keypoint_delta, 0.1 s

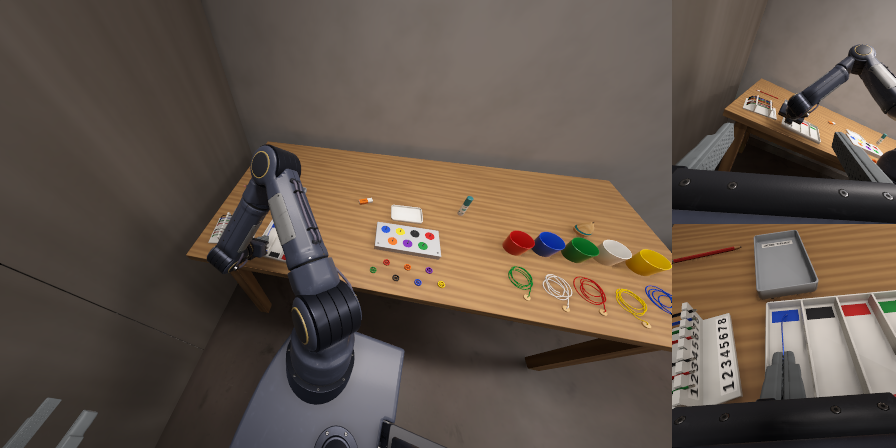R -270 700 495, 22 63 75, 96 0 -28, 0. L -457 497 -10, 18 7 98, 93 -33 -14, 110. Camera 726, 0 78 63, 100 0 0

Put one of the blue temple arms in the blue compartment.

R500501500486499504515499495 L500500500500500500500500500
